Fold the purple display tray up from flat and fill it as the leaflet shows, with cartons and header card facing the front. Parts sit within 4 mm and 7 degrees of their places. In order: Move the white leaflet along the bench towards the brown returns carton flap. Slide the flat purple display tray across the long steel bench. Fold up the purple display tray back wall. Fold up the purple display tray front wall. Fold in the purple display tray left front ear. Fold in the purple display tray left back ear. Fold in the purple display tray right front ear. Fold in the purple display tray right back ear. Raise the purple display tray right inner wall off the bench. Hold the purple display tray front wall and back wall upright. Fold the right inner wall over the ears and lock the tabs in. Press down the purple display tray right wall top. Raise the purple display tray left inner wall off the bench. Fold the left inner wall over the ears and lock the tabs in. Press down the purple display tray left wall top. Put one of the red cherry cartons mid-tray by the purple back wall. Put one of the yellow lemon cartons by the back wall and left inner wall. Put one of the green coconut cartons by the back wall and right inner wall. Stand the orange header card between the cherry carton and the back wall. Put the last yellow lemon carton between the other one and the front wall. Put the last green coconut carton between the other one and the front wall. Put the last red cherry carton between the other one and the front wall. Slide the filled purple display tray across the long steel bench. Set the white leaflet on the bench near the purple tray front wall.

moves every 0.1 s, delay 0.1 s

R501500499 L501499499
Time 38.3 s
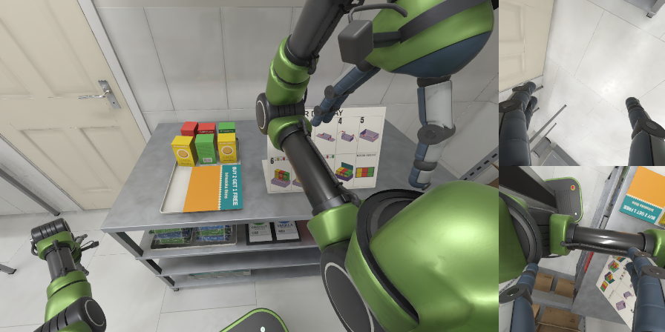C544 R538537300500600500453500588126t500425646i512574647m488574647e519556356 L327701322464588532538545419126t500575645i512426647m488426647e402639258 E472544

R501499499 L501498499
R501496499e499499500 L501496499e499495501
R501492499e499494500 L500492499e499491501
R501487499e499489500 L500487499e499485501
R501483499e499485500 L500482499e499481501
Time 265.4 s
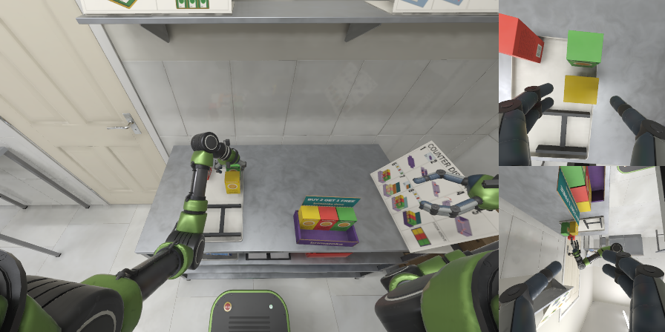C551 R623613318417549526477512403060t500461645i512538647m488538647e605644262 L479666380500597525600500502083t500551645i512450647m488451647e451649288 E500550

hold
L498505500
hold
L499500499
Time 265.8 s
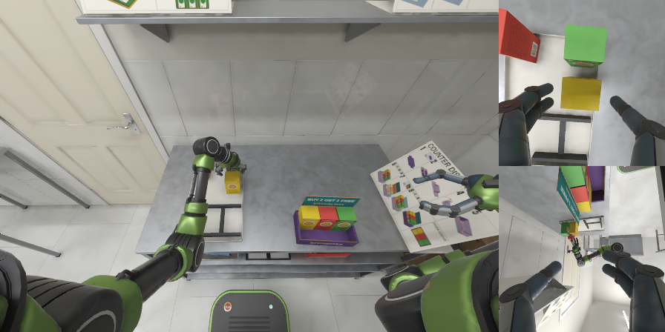C551 R623613318417549526477512403060t500461645i512538647m488538647e605644262 L479671381500597525600500502083t500551645i512450647m488451647e451649287 E500550

hold
hold
L499514499
L498529499501500500500
L498536499
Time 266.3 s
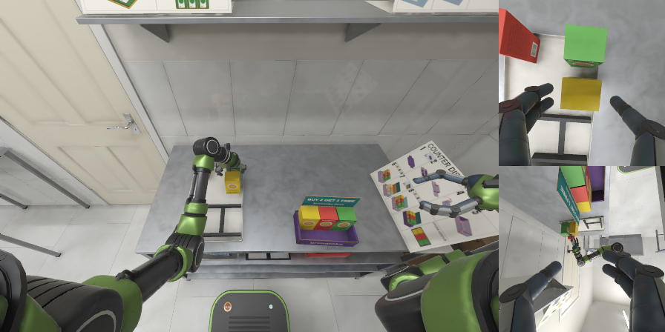C551 R623613318417549526477512403060t500461645i512538647m488538647e605644262 L479672381500597526600500502083t500551645i512450647m488451647e451649286 E500550

L498532499
L499521499
L499512499
hold
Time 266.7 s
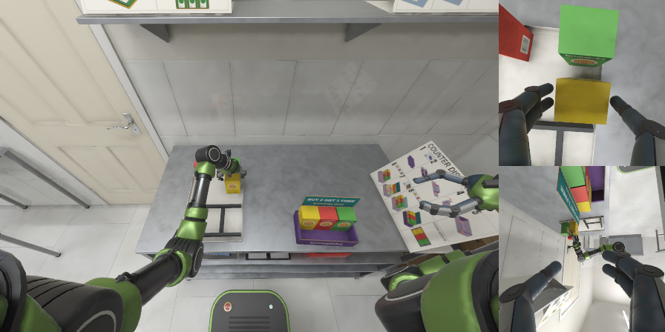C551 R623613318417549526477512403060t500461645i512538647m488538647e605644262 L479683381500597526600500502083t500551645i512450647m488451647e450651283 E500550

hold
hold
hold
Lt500494500i500505500m500505500
hold
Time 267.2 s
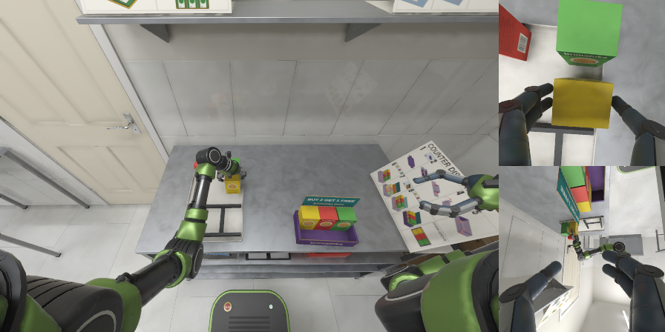C551 R623613318417549526477512403060t500461645i512538647m488538647e605644262 L479684381500596526600500502083t500551645i512451647m488451647e450651283 E500550

Lt500494500m500505500
Lt500494500i500505500m500505500
Lt500495500i500505500m500505500
Lt500499500i500505500m500505500
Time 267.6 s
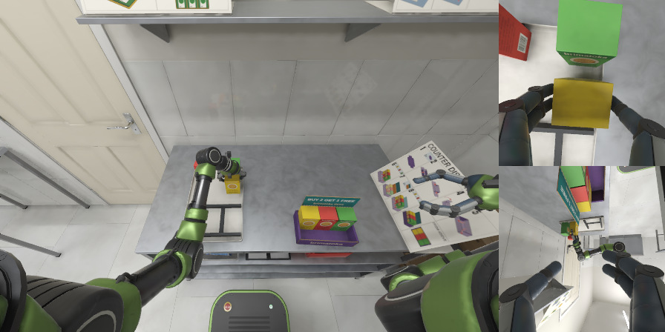C551 R623613318417549526477512403060t500461645i512538647m488538647e605644262 L479684381500596526600500502070t500544645i512456647m488457647e450651283 E500550

Lt500497500i500502500m500502500
Lt500491500i500506500m500506500
Lt500484498i500510499m500510499
Lt500482498i500512499m500512499
L499491499i500513499m500514499
L499477498i500514499
L505460491502499500500i500514498
L515449478506499500500
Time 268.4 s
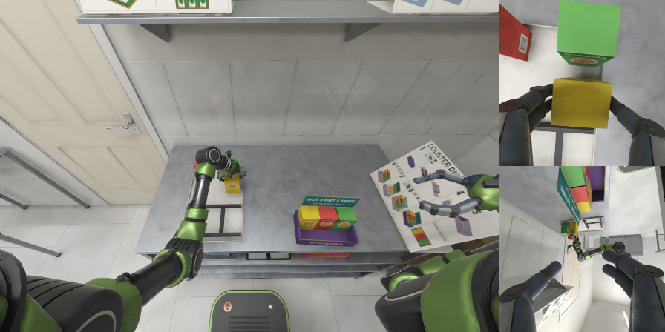C551 R623613318417549526477512403060t500461645i512538647m488538647e605644262 L479682381500596526600500502066t500541645i512458647m488458647e450651283 E500550

L526445464509499499500
L534446453511499499500
L538449448512499497500
L539451446512499496500
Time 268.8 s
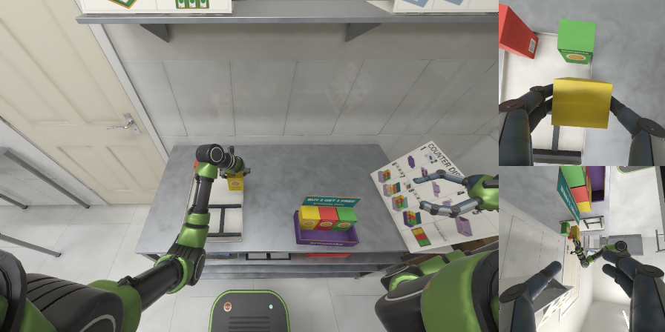C551 R623613317417549526477512403060t500461645i512538647m488538647e605644262 L485666373500594534600499503066t500541645i512458647m488458647e452653278 E500550

L540454445511499495500
L542457445509500495500
L546463445506502495500
L551471445503503495500
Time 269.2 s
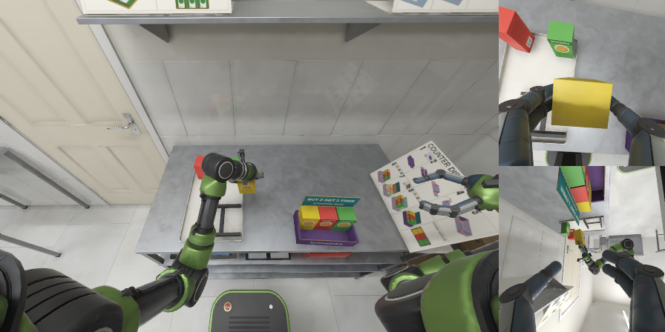C551 R623613318417549526477512403060t500461645i512538647m488538647e605644262 L499651356503589546600495504066t500541645i512458647m488458647e455657268 E500550

L556481446500505495500
L560489448498506496500
L562495450496506497500
L564498452494506498500
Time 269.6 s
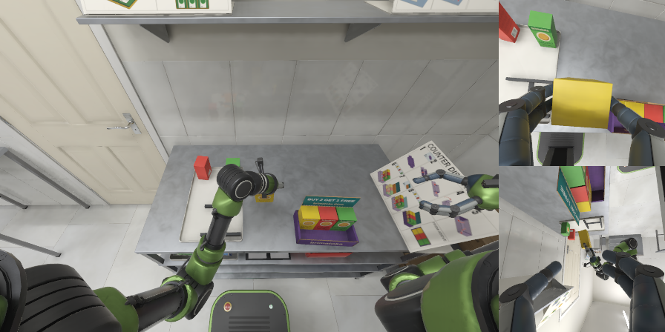C551 R623613318417549526477512403060t500461645i512538647m488538647e605644263 L516644340509588547600490499066t500541645i512458647m488458647e459657263 E500550

L567501456493505500500
L570505461492504502500
L572510467490503504500
L573514475489501506500
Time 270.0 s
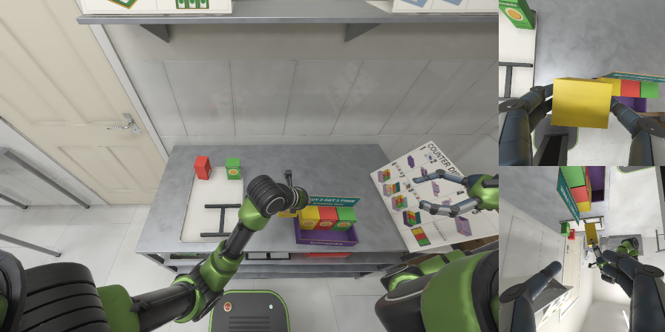C551 R623613318417549526477512403060t500461645i512538647m488538647e605644263 L537644326511591541599490495066t500541645i512458647m488458647e468656263 E500550

L567515482489500507500
L556513487491499507500
L539509491493499506500
L522505495
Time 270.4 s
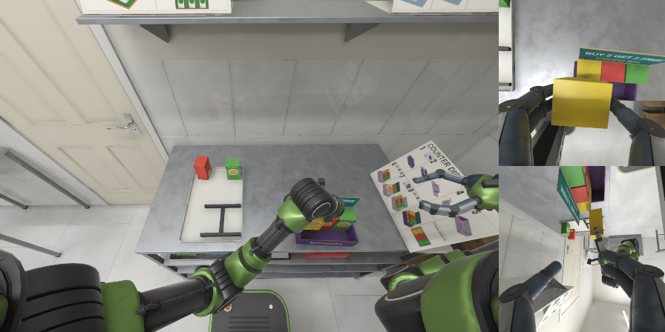C551 R623613318417549526477512403060t500461645i512538647m488538647e605644263 L559649319504595529600497495066t500541645i512458647m488458647e482650266 E500550

L509502497
L503500498
hold
hold
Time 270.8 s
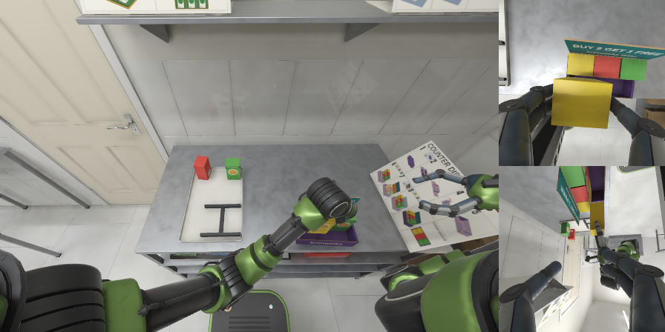C551 R623613318417549526477512403060t500461645i512538647m488538647e605644262 L565651318501597526600500496066t500541645i512458647m488458647e486647268 E500550

hold
L499507499
L499516499
L499526500499500500500
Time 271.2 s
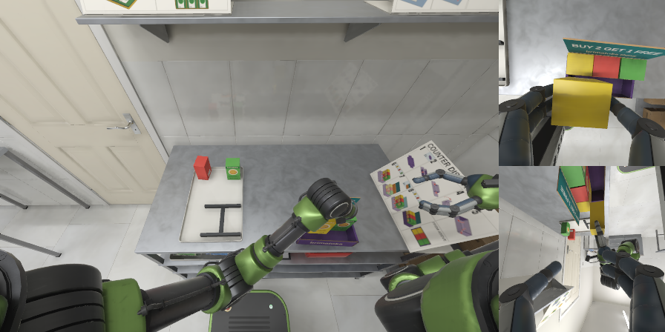C551 R623613318417549526477512403060t500461645i512538647m488538647e605644262 L565652318501597526600500496066t500541645i512458647m488458647e486647268 E500550

L499532501
L499535503
L499535503
L499531502
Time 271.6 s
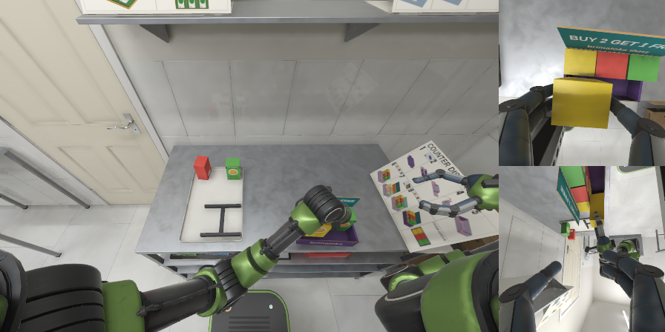C551 R623613318417549526477512403060t500461645i512538647m488538647e605644263 L565662319501597525600500496066t500541645i512458647m488458647e483649266 E500550

L499529501
L499534500
L498540499
L495540499
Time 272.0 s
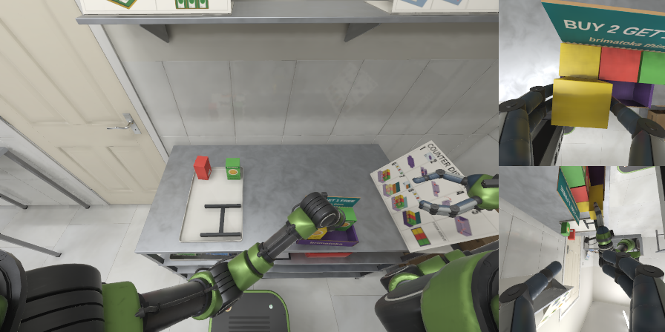C551 R623613318417549526477512403060t500461645i512538647m488538647e605644263 L566673320501597525600500496066t500541645i512458647m488458647e480651264 E500550

L492534499
L493522499
L495514499
hold
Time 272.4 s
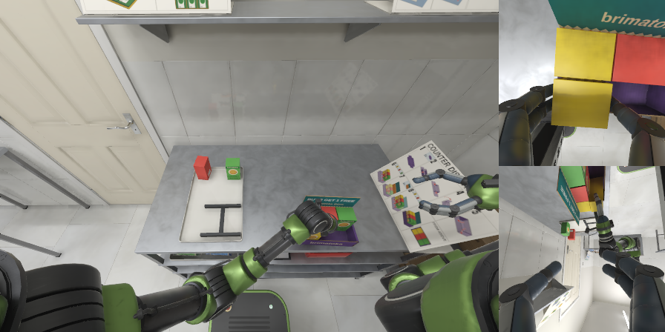C551 R623613318417549526477512403060t500461645i512538647m488538647e605644262 L564683320501597525600500496066t500541645i512458647m488458647e476653262 E500550

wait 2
L499500499t500488498i500510499m500510499
Lt500496500i500503500m500504500
Lt500501500i500499500m500499500
Lt500502500i500498500m500498500
Lt500503500i500497500m500497500
Lt500504500i500496500m500496500
Lt500508500i500494500m500493500
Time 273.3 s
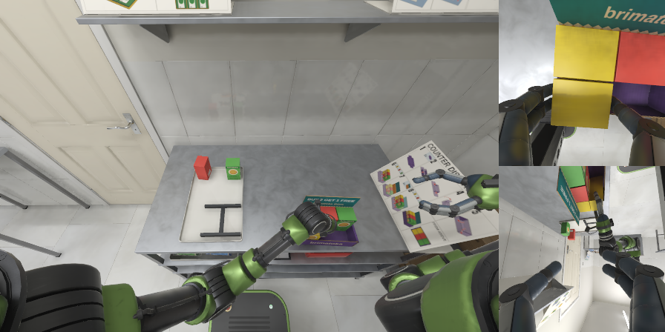C550 R623613318417549526477512403060t500461645i512538647m488538647e605644263 L564684320501597525600500496071t500544645i512456647m488456647e475654262 E500550

Lt500506500i500496500m500496500
hold
hold
R501499496500501500500 L499496499
R513499482500506500500 L498480500
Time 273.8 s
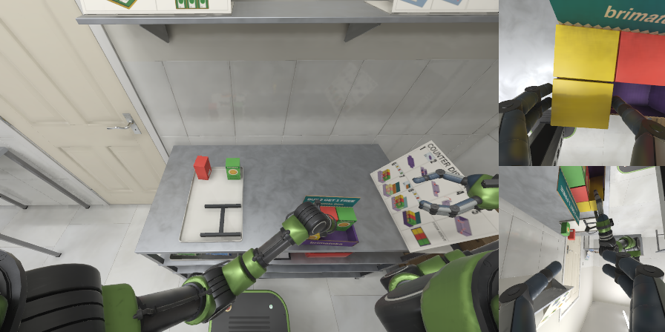C551 R623613318417549526477512403060t500461645i512538647m488538647e605644263 L564685320501597525600500496083t500551645i512451647m488451647e475654262 E500550

R525498467500513499500 L497460503501500499500
R533498457500516499500 L493444514504500496500
R533498457500516500500 L488437526506500494500
R523498469500511500500 L483437537508500492500
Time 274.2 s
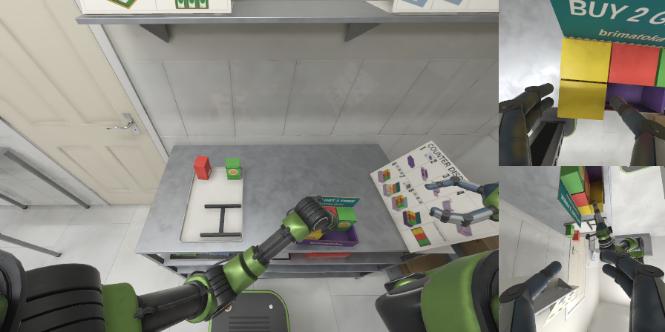C551 R629612311420550534468512406060t500461645i512538647m488538647e606644257 L563675321502596526600499496083t500551645i512451647m488451647e476653263 E500550

L479439545509500492500
L475445551509500492500
L472452555509500494500
L467464559507499497500
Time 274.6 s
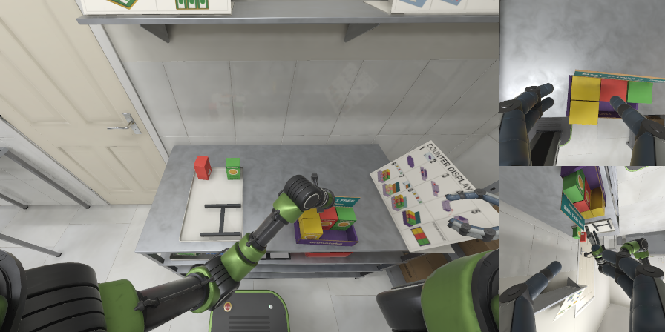C550 R635612304424549542459512410060t500461645i512538647m488538647e607644253 L558656335511593535599490495083t500551645i512451647m488451647e477651269 E500550

L462474561505498500500
R499499497 L457485562503497502500
L453492562501497503500
L449497561500497503500
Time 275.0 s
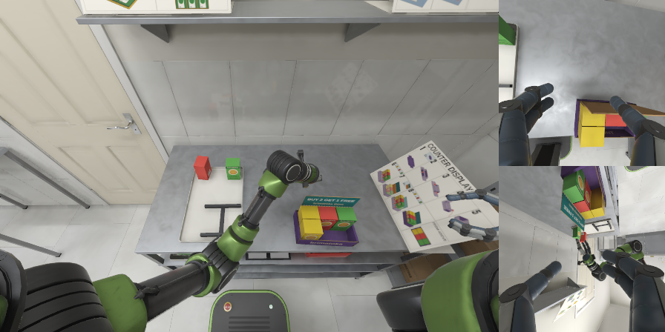C550 R635612304424550542459512410060t500461645i512538647m488538647e607644253 L547646354512591541599489496083t500551645i512451647m488451647e476648278 E500550

L446498560500496503500
L443498557500496503500
L441499554500497503500
L439499551499497503500
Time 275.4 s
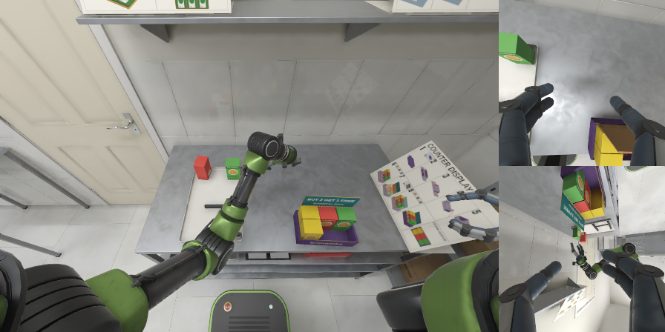C551 R635612303424550542459512410060t500461645i512538647m488538647e608644252 L531646373508591541600492500083t500551645i512451647m488451647e472644288 E500550

L437502547
L435507544496498502500
L434516541494498503500
L436527536490499503500
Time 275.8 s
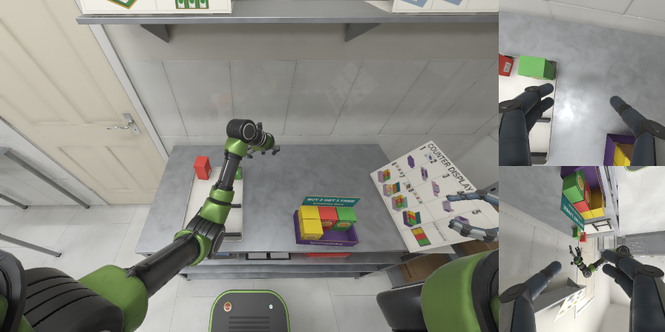C551 R635612303424550542459512410060t500461645i512538647m488538647e608644252 L511647389504592539600495502083t500551645i512451647m488451647e465641297 E500550

L440538531486500503500
R499499499 L442546527482501503500
L446549523479501502500
L454544518478501501500
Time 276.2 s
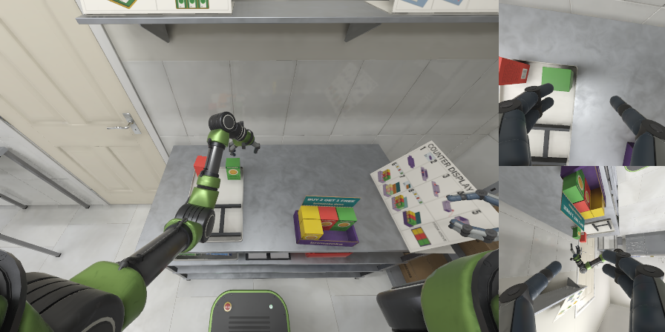C551 R636612303424550542459512410060t500461645i512538647m488538647e608644252 L492657399501597526600498503083t500551645i512451647m488451647e458635305 E500550

L464534511479500500500
L477521505485500500500
L487510501491500500500
hold
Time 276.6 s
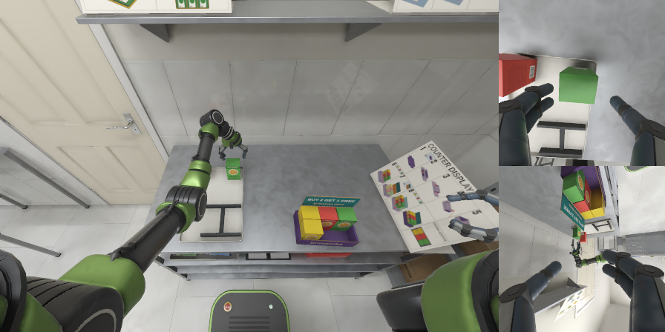C551 R636612303424550542459512410060t500461645i512538647m488538647e608644252 L479670404500600503600500503083t500551645i512451647m488451647e453625316 E500550

hold
hold
hold
hold
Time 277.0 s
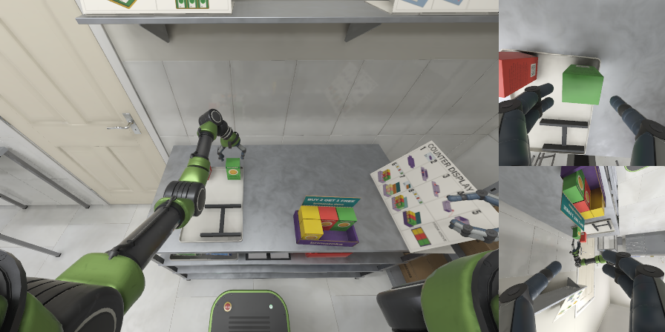C551 R636612303424550542459512410060t500461645i512538647m488538647e608644252 L478671404500600500600500502083t500551645i512451647m488451647e452623317 E500550

L499515499
L500529498
L500536497
L500532498
L499521499
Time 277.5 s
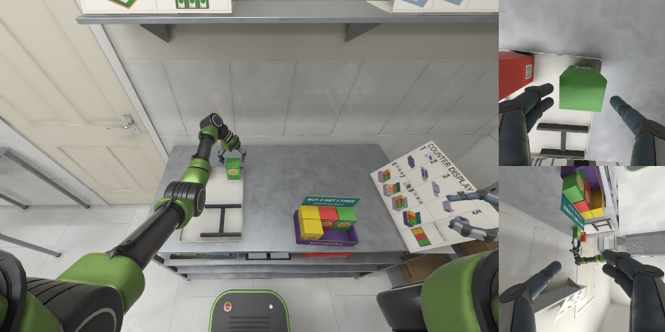C551 R636612303424550542459512410060t500461645i512538647m488538647e608644252 L478678404500600500600500502083t500551645i512451647m488451647e452623317 E500550

L499512499
L499505499
hold
hold
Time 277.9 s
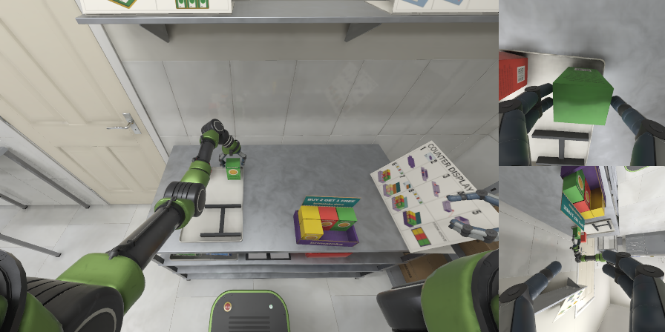C551 R636612303424550542459512410060t500461645i512538647m488538647e608644252 L478683404500600500600500502083t500551645i512451647m488451647e452623317 E500550

hold
Lt500495500i500504500m500504500
Lt500494500i500505500
Lt500494500i500505500m500505500
Lt500495500i500505500m500505500
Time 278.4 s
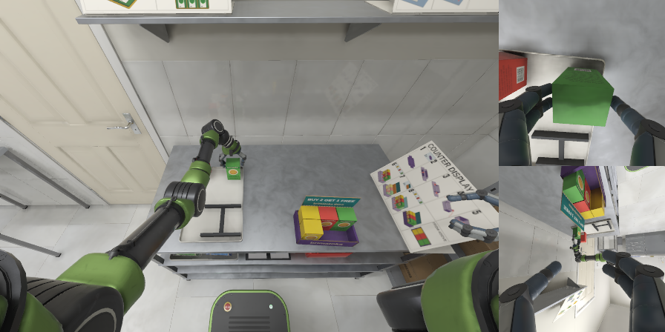C551 R636612303424550542459512410060t500461645i512538647m488538647e608644252 L478684404500600500600500502077t500547645i512453647m488453647e452623317 E500550

Lt500495500i500505500m500505500
Lt500495500i500505500m500505500
Lt500497500i500502500m500502500
Lt500491499i500507499m500506499
Lt500485498i500511499m500511499
Lt500484498i500512499m500512499
L499497498t500483498i500514499m500514499
L499484498
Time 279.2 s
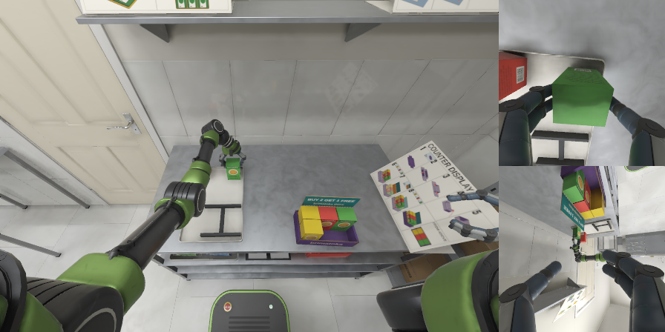C551 R636612303424550542459512410060t500461645i512538647m488538647e608644252 L478684404500600500600500502067t500541645i512458646m488458647e452623317 E500550

L500471497502500500500
L505460491508500500500
L512457481514499499500
L520457467520499498500
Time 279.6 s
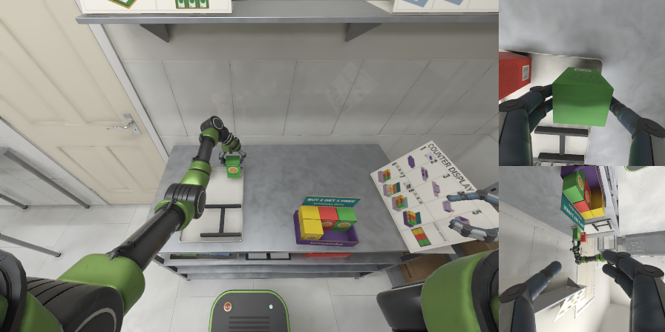C551 R636612303424550542459512410060t500461645i512538647m488538647e608644252 L479677403500600502600500502066t500541645i512458647m488458647e452625315 E500550

L528458454523499497500
L533459445522499496500
L535460441520499495500
L536460440517499494500
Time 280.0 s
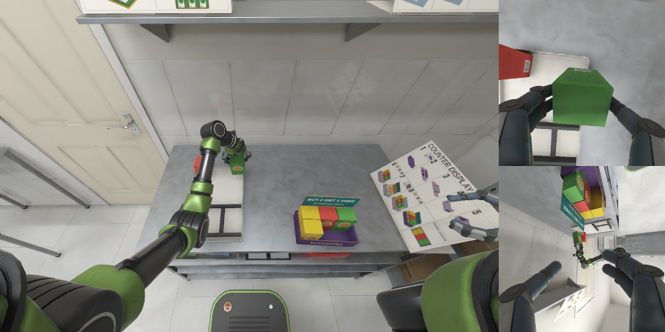C551 R636612303424550542459512410060t500461645i512538647m488538647e608644252 L487664392502597525600497503066t500541645i512458647m488458647e454642298 E500550

L536461440515499494500
L536462440513500493500
L536462440511501493500
L536463440509502492500
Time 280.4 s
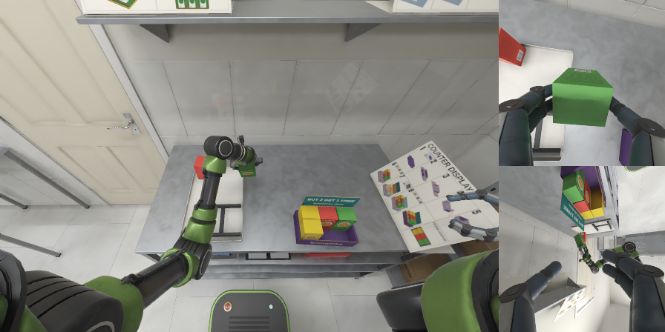C551 R636612303424550542459512410060t500461645i512538647m488538647e608644252 L499652374508590542599490503066t500541645i512458647m488458647e456651282 E500550

L537464440507502491500
L540468441505503491500
L544473443503505492500
L550480446500507493500
